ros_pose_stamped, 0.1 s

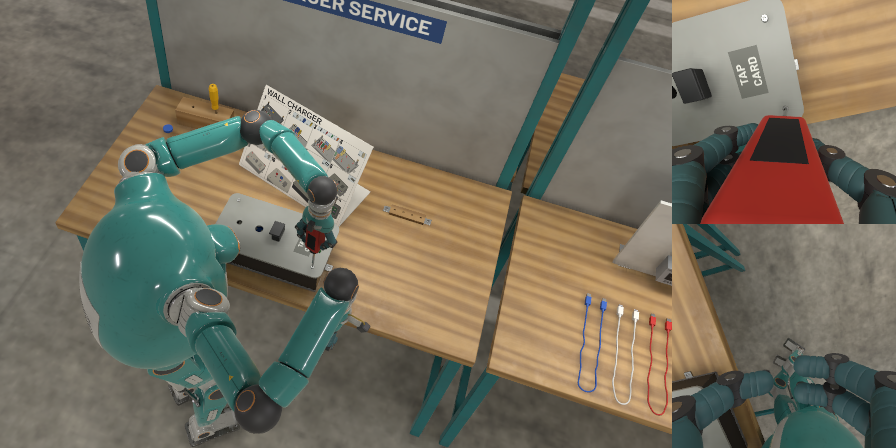R 291 -396 320, 1 0 -100, -83 -56 -1, 15, tips 0 -17 129, 12 15 130, -12 15 130. L 394 -95 241, -1 4 -100, 49 -87 -3, 35, tips 0 25 144, 12 -27 146, -12 -27 146. Base. Camera -111 -962 1737, 32 49 -81, 89 -45 8
right_pose: {position: {x: 0.2909, y: -0.3963, z: 0.3202}, orientation: {x: -0.883, y: 0.470, z: -0.002, w: 0.002}}
right_gripper: {position: 0.0148}
right_thumb: {thumb_x: 0.0000, thumb_y: -0.0167, thumb_z: 0.1291}
right_index: {index_x: 0.0115, index_y: 0.0154, index_z: 0.1303}
right_middle: {middle_x: -0.0115, middle_y: 0.0149, middle_z: 0.1300}
left_pose: {position: {x: 0.3936, y: -0.0950, z: 0.2412}, orientation: {x: -0.968, y: -0.251, z: -0.002, w: 0.018}}
left_gripper: {position: 0.0348}
left_thumb: {thumb_x: 0.0000, thumb_y: 0.0248, thumb_z: 0.1442}
left_index: {index_x: 0.0115, index_y: -0.0271, index_z: 0.1462}
left_middle: {middle_x: -0.0115, middle_y: -0.0270, middle_z: 0.1461}
base: {forward: 0.0000, left: 0.0000, turn_left: 0.000}

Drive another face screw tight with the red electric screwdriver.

right_pose: {position: {x: 0.2912, y: -0.3967, z: 0.3201}, orientation: {x: -0.883, y: 0.470, z: -0.002, w: 0.002}}
right_gripper: {position: 0.0146}
right_thumb: {thumb_x: 0.0000, thumb_y: -0.0162, thumb_z: 0.1292}
right_index: {index_x: 0.0115, index_y: 0.0152, index_z: 0.1301}
right_middle: {middle_x: -0.0115, middle_y: 0.0144, middle_z: 0.1300}
left_pose: {position: {x: 0.3936, y: -0.0940, z: 0.2362}, orientation: {x: -0.968, y: -0.251, z: -0.001, w: 0.019}}
left_gripper: {position: 0.0199}
left_thumb: {thumb_x: 0.0000, thumb_y: -0.0178, thumb_z: 0.1194}
left_index: {index_x: 0.0115, index_y: 0.0094, index_z: 0.1309}
left_middle: {middle_x: -0.0115, middle_y: 0.0090, middle_z: 0.1311}
base: {forward: 0.0000, left: -0.0001, turn_left: 0.000}
